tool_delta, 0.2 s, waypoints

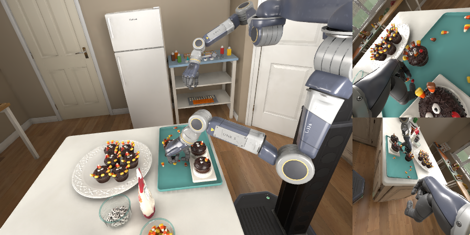R 56 427 1004, 0 100 0, -54 0 -84, 9, tips 18 30 107, 18 64 108, 6 43 74, -10 41 66, -22 39 60. L -43 570 590, 8 100 -2, 97 -8 -21, 8, tips 17 -30 106, 18 -63 108, 6 -44 74, -10 -40 66, -21 -39 60. Base. Camera 575, -5 52 86, 100 10 0

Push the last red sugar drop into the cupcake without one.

R499500500500501500501t500499500i500500501m500500500r500500500l500500500 L501497505500500500494t500496500i500504500m500500501r500500501l501500500 B500500500
